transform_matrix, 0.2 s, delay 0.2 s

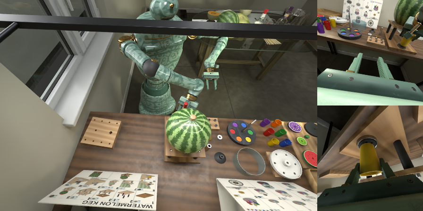R 609 -71 98, 38 -56 -74, 83 56 0, 54. L 479 247 96, 87 -39 -32, -42 -91 -2, 44. Base. Camera 958 -393 877, -51 23 -83, 40 92 1
right matrix: -0.419 0.825 0.379 0.609 0.608 0.565 -0.559 -0.071 -0.675 -0.004 -0.738 0.098; gripper: 0.054
left matrix: 0.280 -0.416 0.865 0.479 -0.149 -0.909 -0.389 0.247 0.948 -0.020 -0.317 0.096; gripper: 0.044
base: 0.000 0.000 0.000

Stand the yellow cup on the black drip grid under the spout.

right matrix: -0.419 0.823 0.382 0.611 0.606 0.567 -0.557 -0.072 -0.676 -0.002 -0.737 0.091; gripper: 0.050
left matrix: 0.280 -0.416 0.865 0.479 -0.149 -0.909 -0.389 0.247 0.949 -0.020 -0.316 0.096
